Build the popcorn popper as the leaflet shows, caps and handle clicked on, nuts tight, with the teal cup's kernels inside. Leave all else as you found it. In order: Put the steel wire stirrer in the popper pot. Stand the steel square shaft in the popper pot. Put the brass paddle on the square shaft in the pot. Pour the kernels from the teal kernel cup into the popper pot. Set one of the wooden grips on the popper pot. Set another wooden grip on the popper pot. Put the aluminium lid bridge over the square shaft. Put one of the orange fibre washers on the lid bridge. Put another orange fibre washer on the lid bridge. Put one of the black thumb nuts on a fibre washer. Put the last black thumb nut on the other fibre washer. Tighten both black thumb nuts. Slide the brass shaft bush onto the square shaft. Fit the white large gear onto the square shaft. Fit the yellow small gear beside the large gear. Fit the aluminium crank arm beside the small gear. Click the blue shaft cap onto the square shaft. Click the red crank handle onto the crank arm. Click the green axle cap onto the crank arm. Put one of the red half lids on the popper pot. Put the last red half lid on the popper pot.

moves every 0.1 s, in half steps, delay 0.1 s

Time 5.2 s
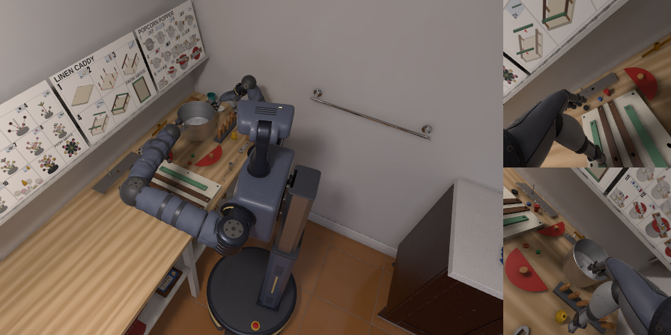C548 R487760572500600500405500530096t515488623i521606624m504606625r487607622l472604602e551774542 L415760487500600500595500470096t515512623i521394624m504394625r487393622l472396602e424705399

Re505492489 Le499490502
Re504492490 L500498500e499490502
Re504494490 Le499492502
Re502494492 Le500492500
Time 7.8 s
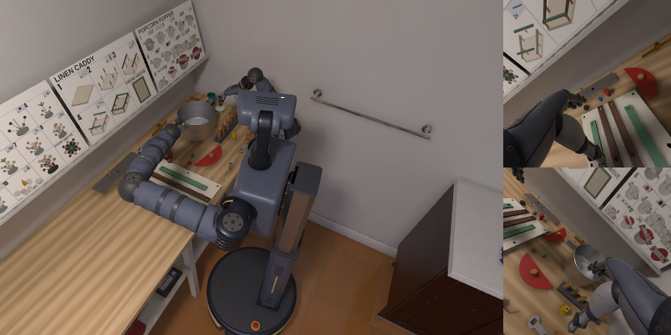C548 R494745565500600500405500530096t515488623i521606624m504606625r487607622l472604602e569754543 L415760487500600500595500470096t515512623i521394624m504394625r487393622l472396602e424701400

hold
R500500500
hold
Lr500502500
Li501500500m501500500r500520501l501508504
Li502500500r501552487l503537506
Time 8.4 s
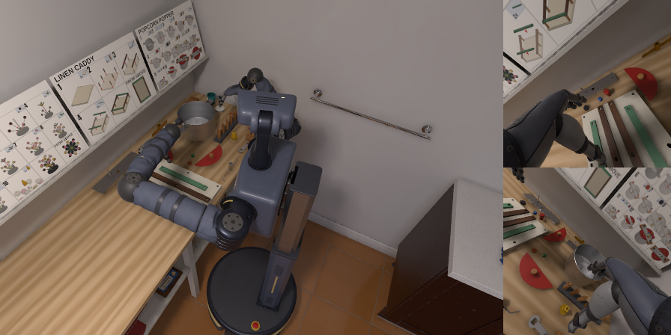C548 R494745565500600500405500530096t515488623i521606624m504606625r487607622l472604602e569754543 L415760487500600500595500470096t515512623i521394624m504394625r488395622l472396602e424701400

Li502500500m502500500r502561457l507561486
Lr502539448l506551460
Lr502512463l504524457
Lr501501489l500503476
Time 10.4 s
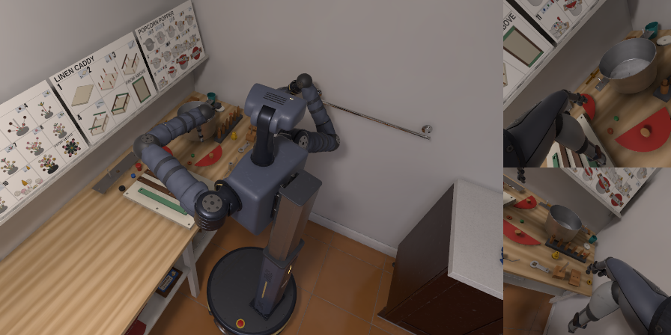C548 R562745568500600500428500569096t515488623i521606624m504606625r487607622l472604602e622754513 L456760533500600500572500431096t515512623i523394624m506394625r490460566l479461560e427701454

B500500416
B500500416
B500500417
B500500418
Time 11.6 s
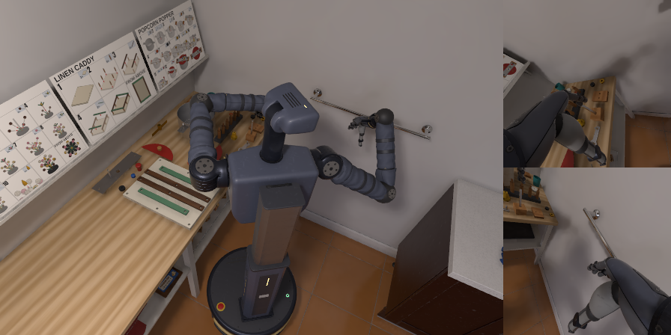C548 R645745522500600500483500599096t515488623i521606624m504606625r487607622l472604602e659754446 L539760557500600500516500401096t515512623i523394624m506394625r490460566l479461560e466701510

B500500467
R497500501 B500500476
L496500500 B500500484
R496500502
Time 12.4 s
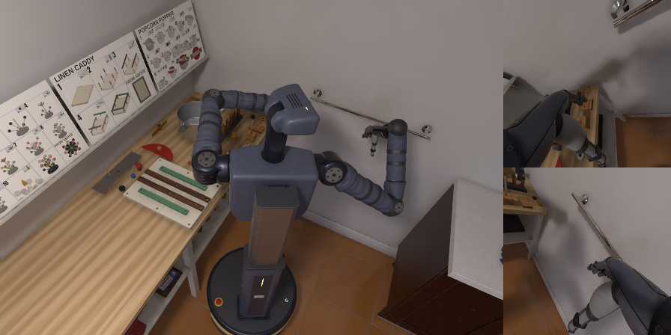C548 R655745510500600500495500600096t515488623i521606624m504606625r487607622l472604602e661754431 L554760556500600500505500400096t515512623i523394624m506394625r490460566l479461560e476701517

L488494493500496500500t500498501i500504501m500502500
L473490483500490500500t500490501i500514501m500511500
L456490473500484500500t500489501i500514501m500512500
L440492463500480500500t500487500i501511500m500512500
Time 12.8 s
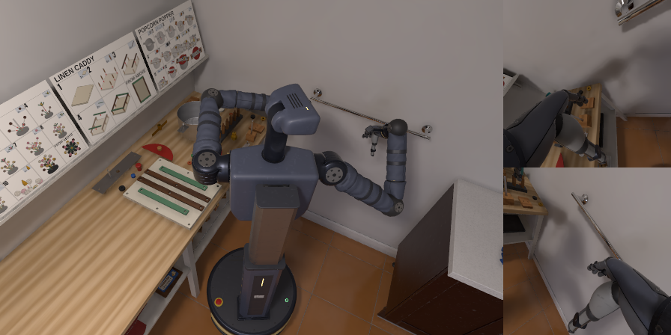C548 R655746510500600500495500600096t515488623i521606624m504606625r487607622l472604602e661754431 L552759554500600500509500400094t515508624i523401626m506398625r490460566l479461560e474700517

L430492457500476500500t500488500i501511500m500512500
L423498453500472500500t500487500i500511500m500512500e450486490
L425516454499472502500t500486500i500511500m500512500
L428534456499474502500t500489500i500505500m500511500
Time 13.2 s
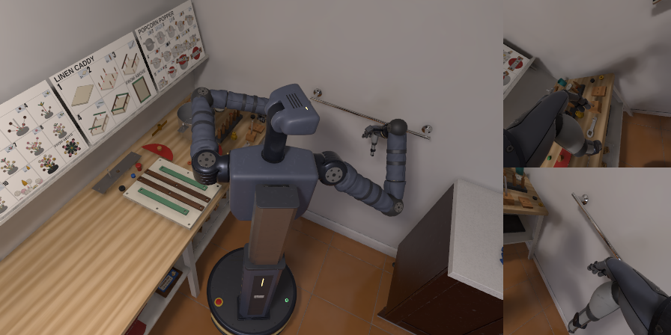C548 R655745510500600500495500600096t515488623i521606624m504606625r487607622l472604602e661754431 L536758545501600501528501404057t515490624i524419626m506416625r490460566l479461560e461698515

L428550456497474501500t500497500i500505500m500505500
L425558454497472501500t500498500m500504500
L422560452499472502500t500498500e459532491
L423560450499472502500t500488498i499507498m500507498r500499498l500500498e455530489
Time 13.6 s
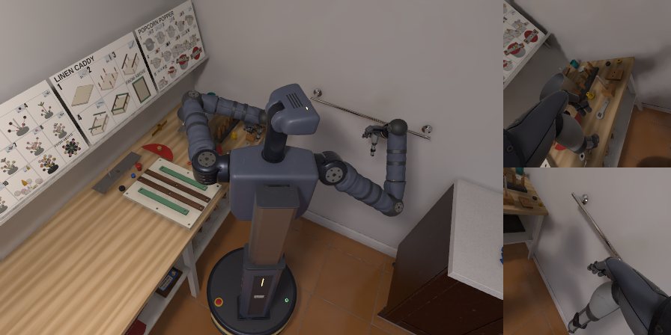C548 R655745510500600500495500600096t515488623i521606624m504606625r487607622l472604602e661754431 L520769535500600500547500412042t515483624i524425626m506425625r490460566l479461560e451705513

L424558451499472502500t500498500i500502500m500502500r500499500l500500499e456530487
L428556456500474500500t500502500i500498500m500498500l500500501
L435550460500476500500r500500501l500500501
L444546465499480502500
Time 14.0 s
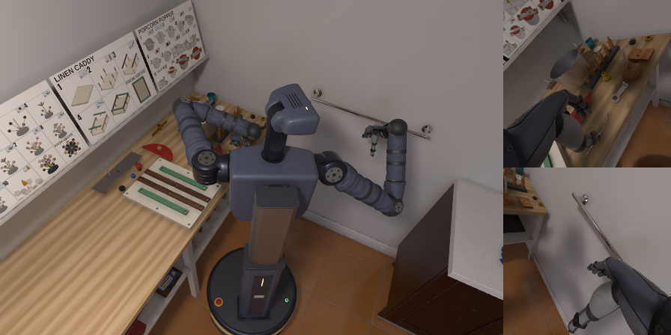C548 R655745510500600500495500600096t515488623i521606624m504606625r487607622l472604602e661754431 L504781525501600501563500423038t515479624i523427625m506426625r490459566l479461560e442712510

L459540475499486502500
L474536482499490502500
L486530489500494500500
L493522496
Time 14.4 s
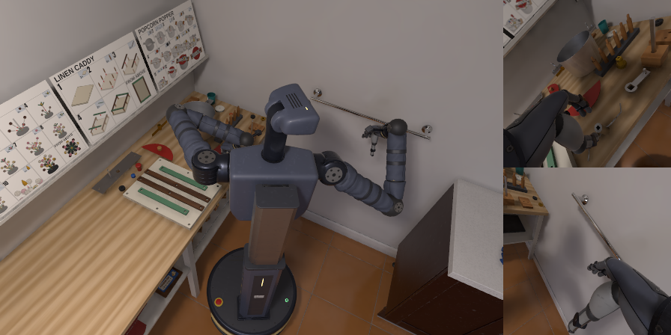C548 R655745510500600500495500600096t515488623i521606624m504606625r487607622l472604602e661754431 L496789520500600500571500429040t515481624i523426625m506425625r490459566l479461560e438718508

hold
L500502500
L500500500
hold
L500502500
L500516500e505502503
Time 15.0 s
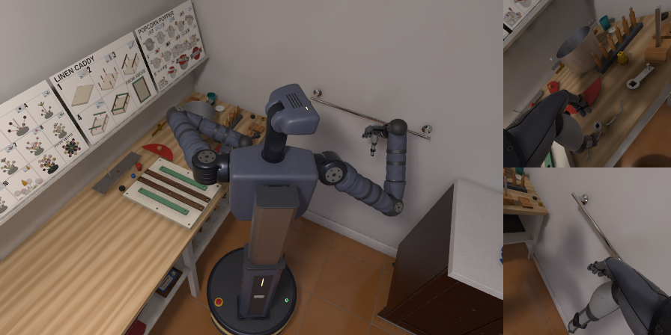C548 R655745510500600500495500600096t515488623i521606624m504606625r487607622l472604602e661754431 L495791520500600500571500430040t515481624i523425625m506425625r490459566l479461560e438719508

L499532502
L497542501499498502500
L498546499t500496500i500504500m500503500
L500538500500500500500t500495500m500504500
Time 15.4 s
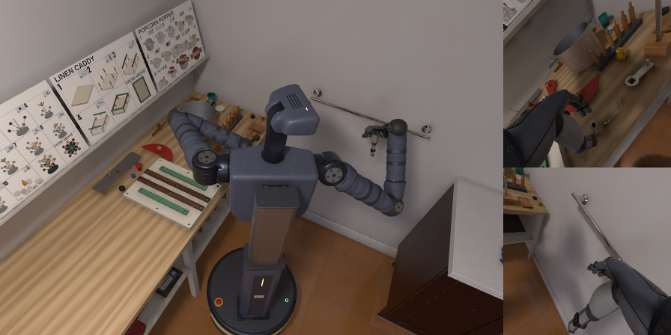C548 R655745510500600500495500600096t515488623i521606624m504606625r487607622l472604602e661754432 L495798520499600499572500430040t515481624i523426625m506425625r490459566l479461560e440723508

L500524500i500504500m500504500
L500512500i500501500m500501500
Lt500490498i500505499m500504499r500500498l500500498
Lt500497500i500502500m500501500r500500499l500500499
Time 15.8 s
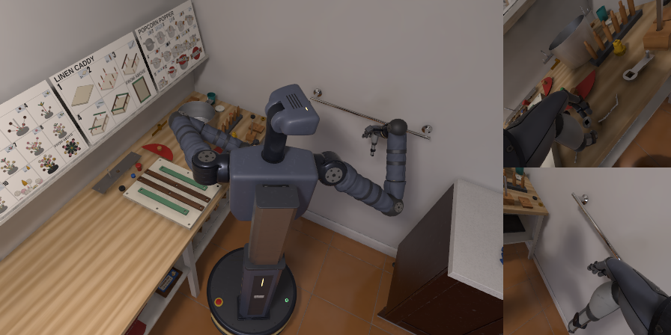C548 R655745510500600500495500600096t515488623i521606624m504606625r487607622l472604602e661754432 L495803520499600500571500430031t515476624i523430625m506429625r490459566l479461560e440725508

Lt501491498i500505499m500505499r500500498l500499498
Lt500505501i500503501m500503501r500500501l500500501
Lm500503501
Li500503501m500503501
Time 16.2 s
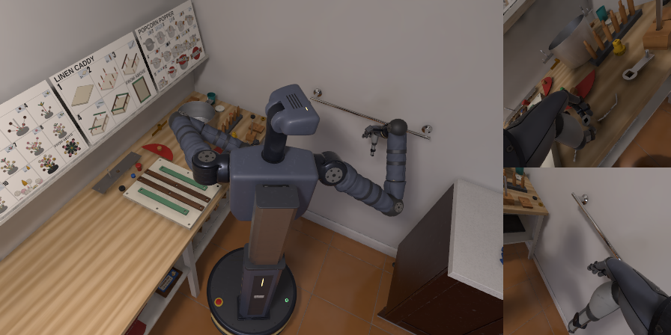C548 R655745510500600500495500600096t515488623i521606624m504606625r487607622l472604602e661754432 L495803520499600500571500430021t516470623i523435625m506434624r490460565l478461558e440725508

Li500506500m500505500
Li500506500m500505500
Li500501499m500505500
Lm500505500
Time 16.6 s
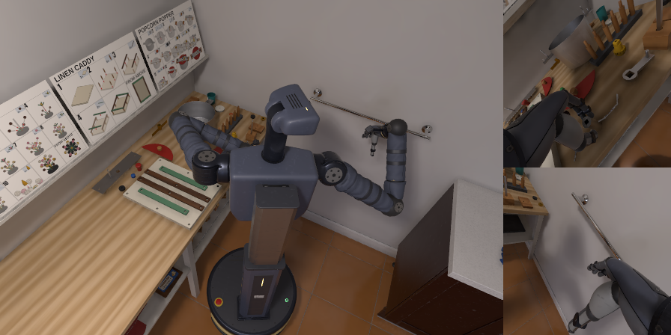C548 R655745510500600500495500600096t515488623i521606624m504606625r487607622l472604602e661754432 L495803520499600500571500430022t515476624i524440626m506439625r490460566l478461559e440725508

Lm500505500
Lt500498500i500500501m500501499
Lt501489498i499505499m500504498r500500499l501500499
Lt501481495i499509497m500507496r500500497l501500497
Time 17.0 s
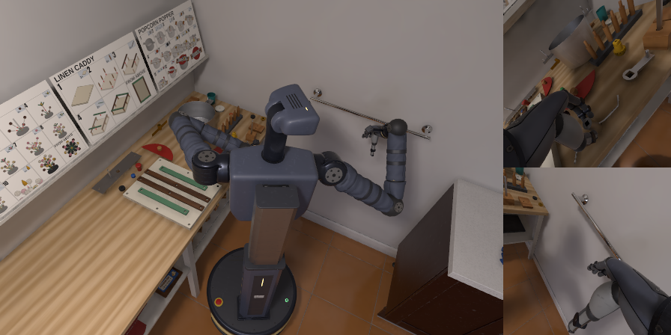C548 R655745510500600500495500600096t515488623i521606624m504606625r487607622l472604602e661754432 L495803520499600500571500430019t515475624i524439626m506443625r490460566l478461559e440725508

Lt500490498i499504499m500504498
Lt500489497i499505498m500506497r500500497l501500497
Lt501487497i499506498m499507497r500500497
Lt501485495i499507497m499508496l500499498
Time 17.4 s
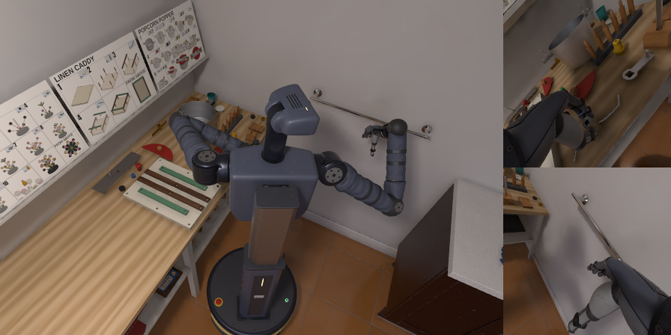C548 R655745510500600500495500600096t515488623i521606624m504606625r487607622l472604602e661754432 L495803520499600500571500430015t515472624i523441625m506443625r490460563l479461556e440725508

Lt501482495i499509497m499510496r500500497l500500498
L500496500t501482495l500500498
L500482500r500499497l500499498
L496466502t501482495e491474499
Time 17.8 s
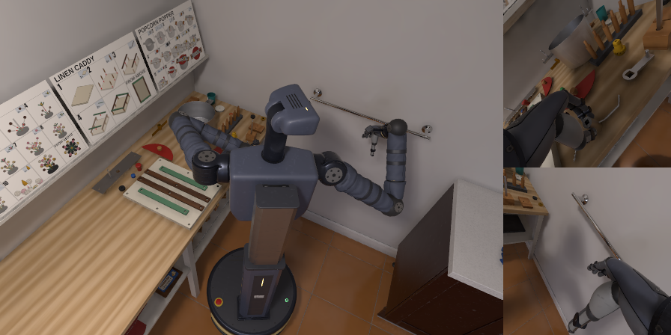C548 R655745510500600500495500600096t515488623i521606624m504606625r487607622l472604602e661754432 L495803520499600500571500430013t515471624i524441625m506444625r491460559l479461553e440725508

L493446507500498500500t501481494i498510497m500510495r499499498l500499499e489460498
L490430517500496500500t502480494l500499499e483454494
L477418533500494500500t502477492i497512496m499512494r499499499e469446486
L466416547500492500500t502476492i497512495l500499499e464442478
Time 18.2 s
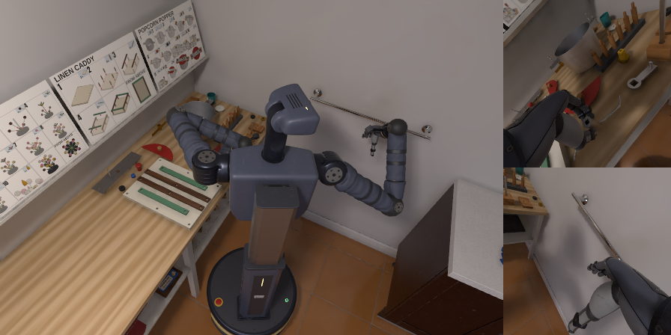C548 R655745510500600500495500600096t515488623i521606624m504606625r487607622l472604602e661754431 L494790523500600500573500431013t516471624i524442625m506444625r490459557l478459552e436715507

L454426563500488500500r500499499e460448473
L447440575502486501500r500499499e465460474
L442450582502486501500
L441456584501486503500
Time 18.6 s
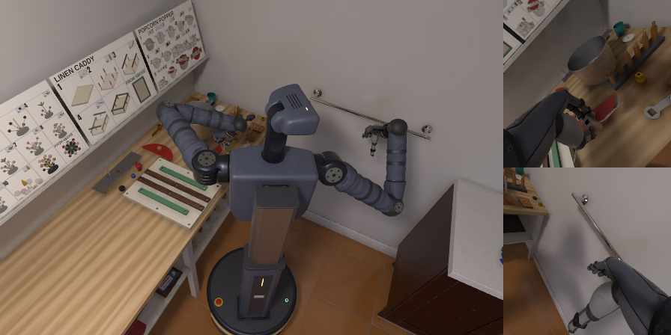C548 R655745510500600500495500600096t515488623i521606624m504606625r487607622l472604602e661754431 L483776537499600500578501438012t515471624i523441625m504446625r490458556l478458551e428706501

L440458585501484503500
L442460586502484501500e495478492
L441466588502484501500
L439474587502484501500
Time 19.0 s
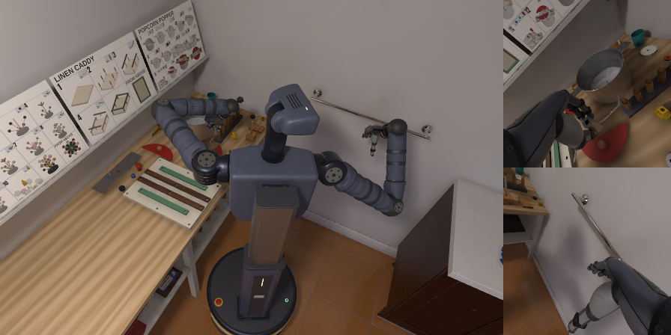C548 R655746510500600500495500600096t515488623i521606624m504606625r487607622l472604602e662754432 L471767555498600500585501447012t516471624i523441625m504446625r490457556l478458551e427702500

L438482589502484501500
L437488590503484502500
L438496589502484504500e532504524
L440504585501486503500e539510529
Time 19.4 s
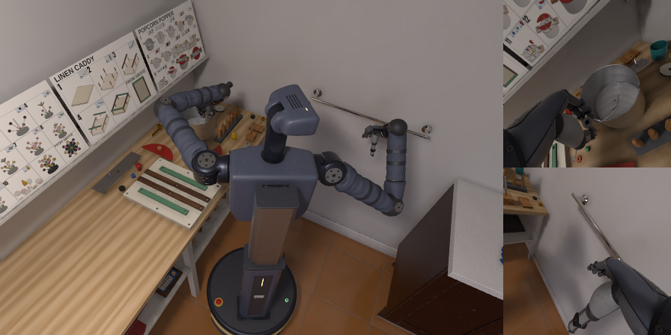C548 R655745510500600500495500600096t515488623i521606624m504606625r487607622l472604602e661754432 L457763575498600500591502458012t516471624i523441625m504446625r490457556l478458551e431703503

L447510578502486501500t501476491e542516528
L454514568503488502500e545520530
L462514554503490502500
L473516540502494501500
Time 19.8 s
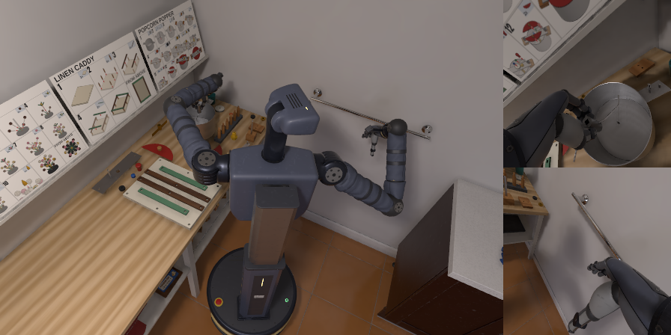C548 R655745510500600500495500600096t515488623i521606624m504606625r487607622l472604602e661754431 L446765591497600500594503467012t515471624i523441625m504445625r490457556l478458551e441707509

L484516526502496501500
L492516514
L496510507t500477492i498513495m501511494
hold
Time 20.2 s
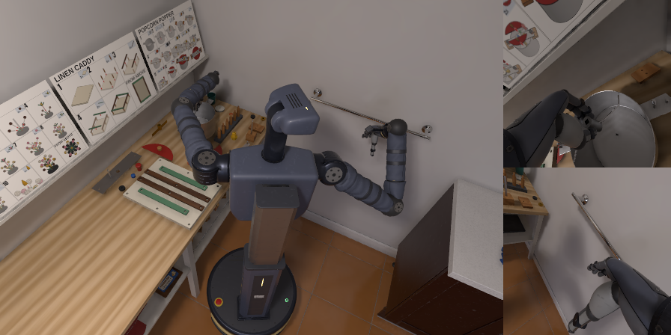C548 R655745510500600500495500600096t515488623i521606624m504606625r487607622l472604602e661754431 L443769596497600500595503470012t515471624i523441625m504445625r490457556l478458551e445710511

hold
hold
L501498498
L501500498500498500500
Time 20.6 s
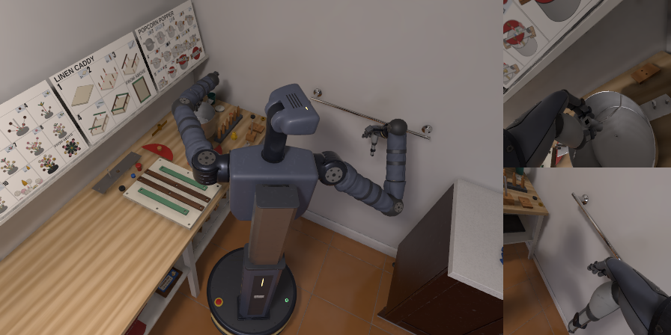C548 R655745510500600500495500600096t515488623i521606624m504606625r487607622l472604602e661754431 L443769596497600500595503470013t515471624i524442625m506444625r490457556l478458551e444710511

L503504499499492502500
L504512498496484502500
L506528499494482501500
L504546498496484500500
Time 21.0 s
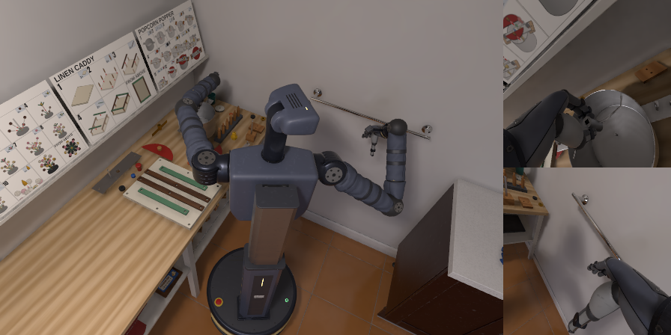C548 R655745510500600500495500600096t515488623i521606624m504606625r487607622l472604602e661754431 L443771595496600498597504477013t515471624i524442625m506444625r490457556l478458551e448711512

L501560498
L498566499
L498568499
L500566500t502477492
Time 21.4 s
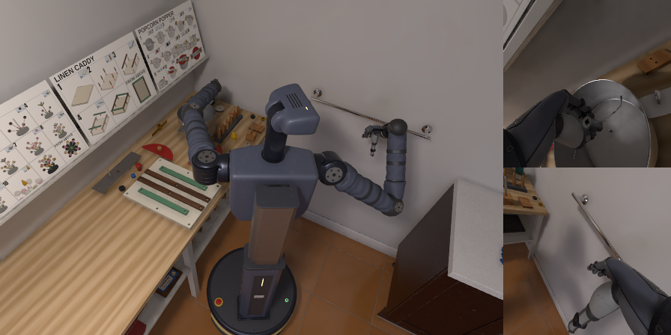C548 R655745510500600500495500600096t515488623i521606624m504606625r487607622l472604602e661754431 L443784595496600497598503482013t515471624i524442625m506444625r490457556l478458551e454719514

L503558499
L503548499
L500534500
L500522500
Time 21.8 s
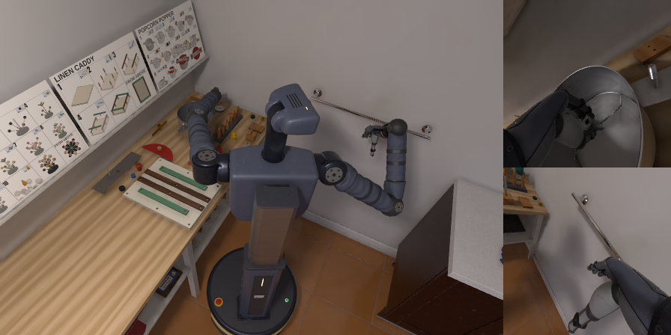C548 R655745510500600500495500600096t515488623i521606624m504606625r487607622l472604602e661754431 L444797595496600496598503482013t515471624i524442625m506445625r490457556l478458551e459728515

L498510499
hold
hold
hold
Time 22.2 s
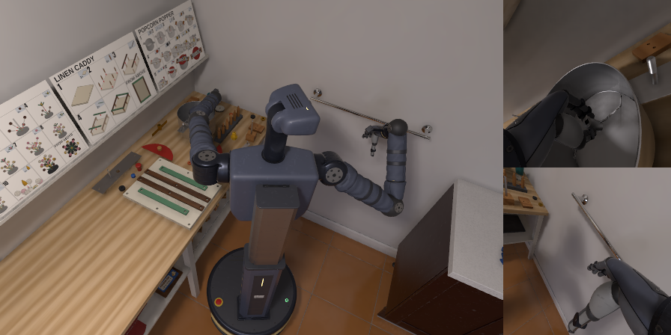C548 R655745510500600500495500600096t515488623i521606624m504606625r487607622l472604602e661754431 L444798595496600497598503482013t515471624i524442625m506445625r490457556l478458551e460729515

L500502500
L500498500
L500496500
L500494500
L502496501
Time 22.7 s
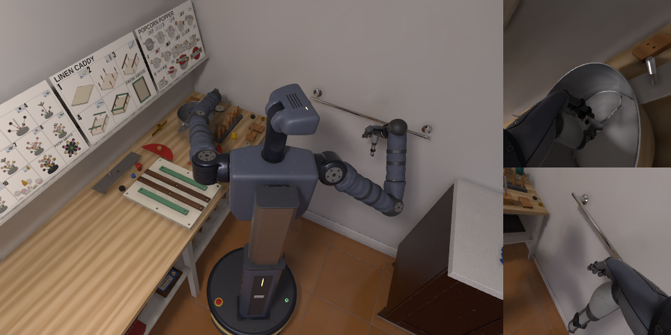C548 R655745510500600500495500600096t515488623i521606624m504606625r487607622l472604602e661754431 L444798595496600497598503482013t515471624i524442625m506444625r490457556l478458551e459728515

L503500499
L503504499
L500506500
Lt503477492i497513495
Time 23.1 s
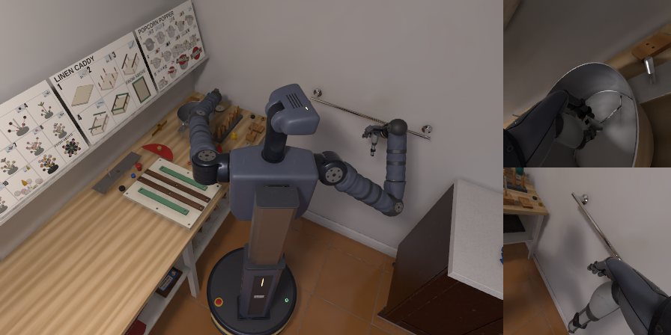C548 R655745510500600500495500600096t515488623i521606624m504606625r487607622l472604602e661754431 L444798595496600497598503482013t515471624i524442625m506444625r490457556l478458551e460729515

hold
hold
L500502500
L500498500
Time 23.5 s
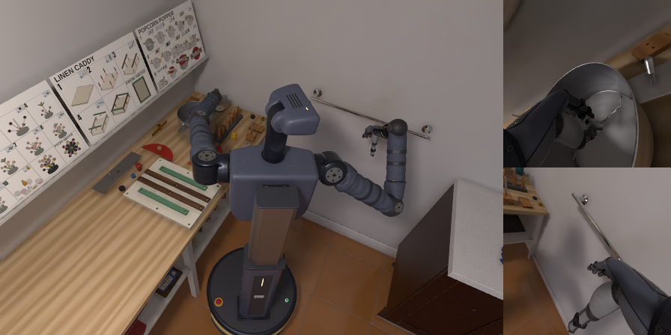C548 R655745510500600500495500600096t515488623i521606624m504606625r487607622l472604602e661754431 L444798595496600497598503482013t515471624i524442625m506445625r490457556l478458551e460729515

L498496499
L496494500
L494496499
L497500498
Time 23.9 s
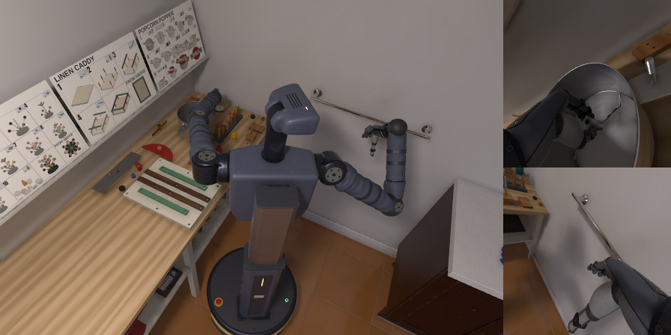C548 R655745510500600500495500600096t515488623i521606624m504606625r487607622l472604602e661754431 L444797595496600497598503482013t516471624i524441625m506445625r490457556l478458551e459728515

L498504499
L498506499
L500504500
L500502500
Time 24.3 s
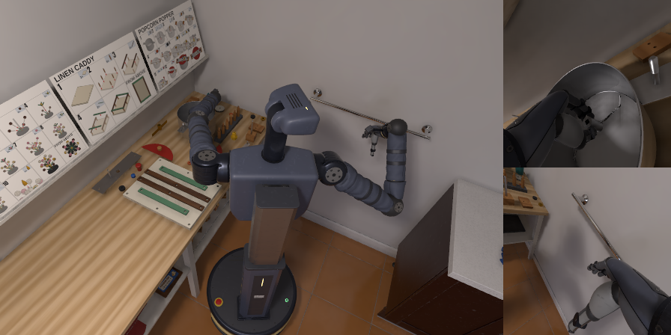C548 R655745510500600500495500600096t515488623i521606624m504606625r487607622l472604602e661754431 L443798595496600497598503482013t516471624i524441625m506445625r490457556l478458551e459729514

hold
hold
L500508500
L500516500
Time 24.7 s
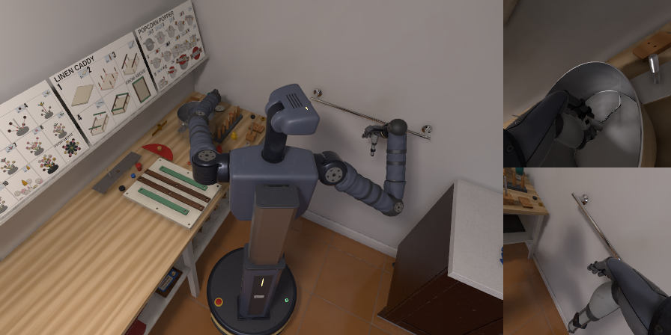C548 R655745510500600500495500600096t515488623i521606624m504606625r487607622l472604602e661754431 L443798595496600497598503482013t516471624i524441625m506445625r490457556l478458551e459729514

L500518500
L500514500t501482494i498510496m499509495
Lt500494499i499504499m500503499
Lt500501500i500499500m500499500
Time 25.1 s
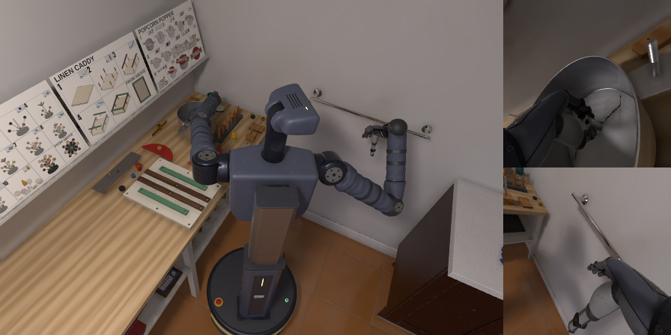C548 R655745510500600500495500600096t515488623i521606624m504606625r487607622l472604602e661754431 L443802595496600497598503482013t515471624i524441625m506445625r490457556l478458551e462732514

Lt500502500i500498500m501498500
Lt500503500i500497500m500497500
Lt500504500i500496500m500496500
Lt500507500i500491500m500486500r500500503l500502504
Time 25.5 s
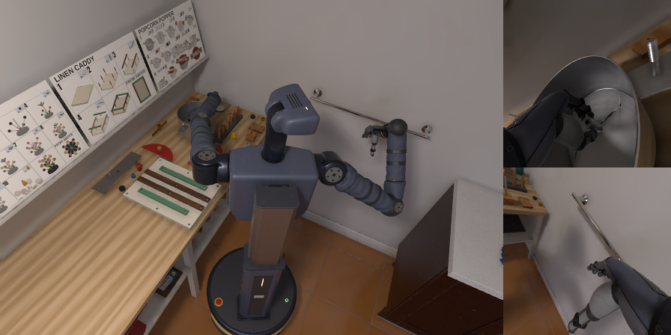C548 R655745510500600500495500600096t515488623i521606624m504606625r487607622l472604602e661754431 L443802595496600497598503482021t515475624i524437625m506441625r490457556l478458551e461732514

L500500500t500503500r500501504l500501503
Lt499500500m500492500r500502507l501502505
Lt500498500m500499500r500501504l501500503
Lr500499503l500500503
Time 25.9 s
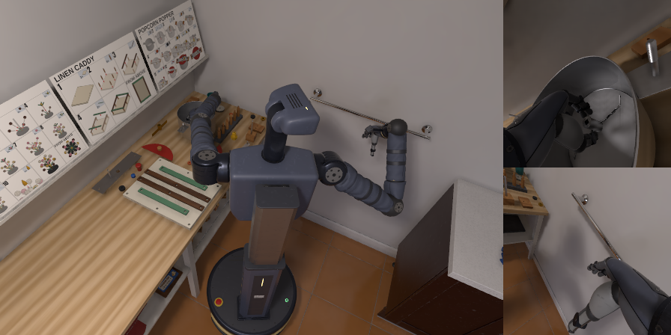C548 R655745510500600500495500600096t515488623i521606624m504606625r487607622l472604602e661754431 L443802595496600497598503482033t515477624i524430625m506429625r490459562l479460556e462732514

Lr500500502l500500502
Lr500500502
Ll500500501
Lr500501501l500500501
L500498500r500501501
L500486500r500501501e493484503
L500468500
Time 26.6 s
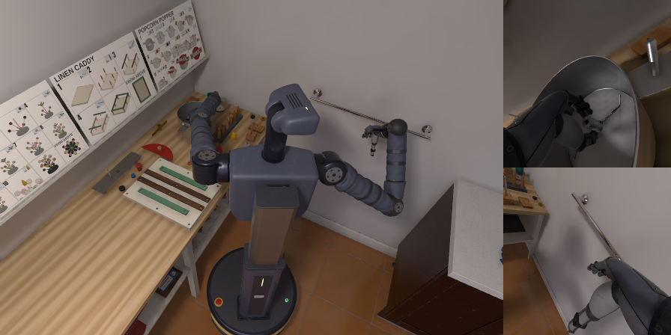C548 R655745510500600500495500600096t515488623i521606624m504606625r487607622l472604602e661754431 L443802595496600497598503482032t515477624i524430625m506430625r490460565l478460559e462732514

L501448498l501501501
L507434497
L518420497502500501500
L534412495503502499500
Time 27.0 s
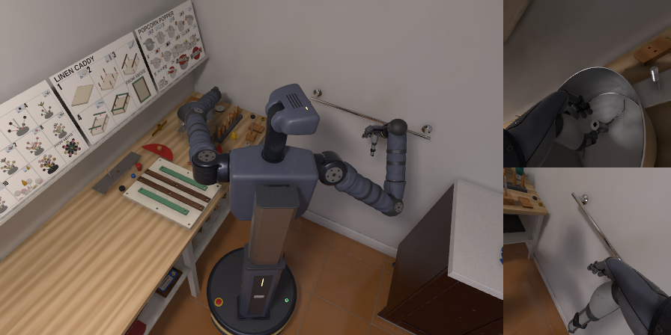C548 R655745510500600500495500600096t515488623i521606624m504606625r487607622l472604602e661754431 L444790595496600497598504482032t515477624i524430625m506430625r490460566l479461560e454721514

L553414490503504499500e479440496
L565424486504504500500
L571432485504506500500
L569442486506506499500
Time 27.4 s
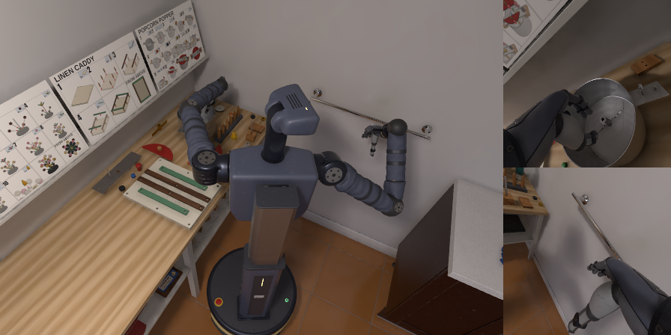C548 R655745510500600500495500600096t515488623i521606624m504606625r487607622l472604602e661754432 L456772593495600501598505480032t515477624i524430625m506430625r490460566l479461560e451710514

L568460488506504499500
L568480488506504499500
L569496486506504499500
L567508487506504499500e522498506
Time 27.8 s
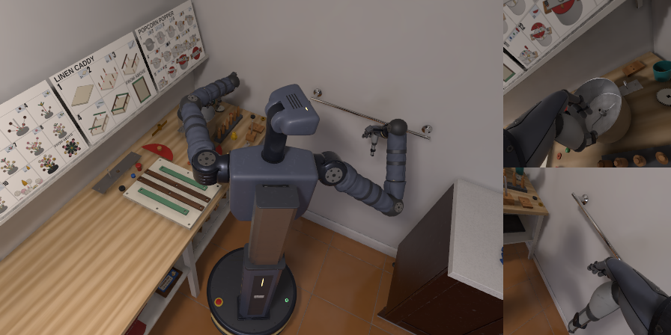C548 R655745510500600500495500600096t515488623i521606624m504606625r487607622l472604602e661754432 L471765590496600506597505476032t515477624i524430625m506430625r490460566l479461560e454707514

L556518490503504499500e523498505
L543518491503504499500e519508507
L525518494e511512505
L514516497
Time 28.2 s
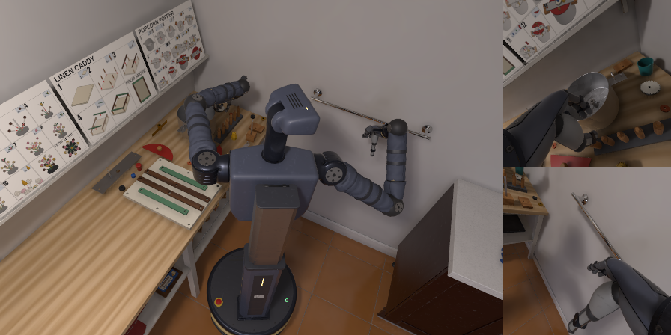C548 R655745510500600500495500600096t515488623i521606624m504606625r487607622l472604602e661754431 L482768588496600508596506474032t515477624i524430625m506430625r490460566l479461560e458709515

hold
hold
hold
Lt500501500i500498500
Lt500508502i499489502m499508496
